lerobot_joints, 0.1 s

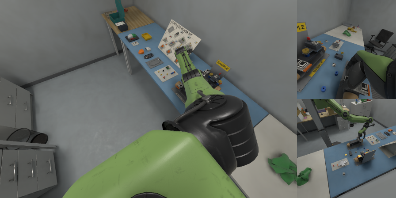R joints 37 40 39 -111 157, 373 -606 155, -3 -31 -95, -100 9 0, 26, tips 15 18 125, 15 75 126, 6 43 74, -10 41 66. Torso joints 838. Base. Camera 105 -36 775, 40 -26 -88, -54 -84 0
{"j1.pos": 37.0, "j2.pos": 39.9, "j3.pos": 38.5, "j4.pos": -111.0, "j5.pos": 156.6, "grip.pos": 27, "thumb_x.pos": 15.1, "thumb_y.pos": 18.3, "thumb_z.pos": 124.8, "index_x.pos": 15.3, "index_y.pos": 75.1, "index_z.pos": 125.6, "middle_x.pos": 6.0, "middle_y.pos": 43.0, "middle_z.pos": 73.5, "ring_x.pos": -9.9, "ring_y.pos": 40.5, "ring_z.pos": 66.0, "t1.pos": 838.3, "forward.pos": 0.0, "left.pos": 0.0, "turn_left.pos": 0.0}

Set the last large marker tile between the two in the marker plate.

{"j1.pos": 31.1, "j2.pos": 42.0, "j3.pos": 49.4, "j4.pos": -110.2, "j5.pos": 158.7, "grip.pos": 27, "thumb_x.pos": 15.2, "thumb_y.pos": 18.2, "thumb_z.pos": 125.0, "index_x.pos": 15.2, "index_y.pos": 74.8, "index_z.pos": 125.6, "middle_x.pos": 5.8, "middle_y.pos": 43.3, "middle_z.pos": 73.4, "ring_x.pos": -9.9, "ring_y.pos": 40.5, "ring_z.pos": 65.5, "t1.pos": 838.3, "forward.pos": 0.0, "left.pos": 0.0, "turn_left.pos": 0.0}
